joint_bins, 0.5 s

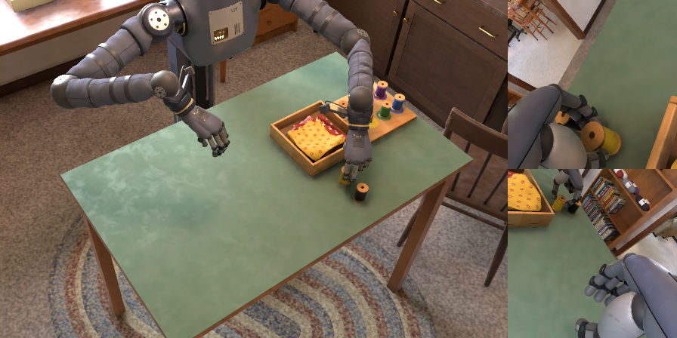R joints 46 74 -30 123 84 -69 8, 472 -275 173, 7 5 -100, 81 57 9, 29, tips 15 25 124, 21 69 125, 4 69 125, -13 70 121, -27 72 110. L joints 70 23 -67 71 63 -61 8, 679 65 48, 0 0 -100, -81 59 0, 26, tips 15 -26 124, 23 -68 126, 6 -67 125, -10 -43 56, -22 -42 51. Torso joints 642. Base. Camera 1394 -838 1310, -52 40 -75, 57 82 4

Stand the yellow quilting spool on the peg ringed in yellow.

128 128 128 128 128 128 128 78 128 128 128 128 128 128 128 128 128 128 128 128 128 128 128 143 140 128 154 116 103 177 30 128 128 128 128 128 128 128 128 128 128 128 128 128 128 128 128 128 128 128
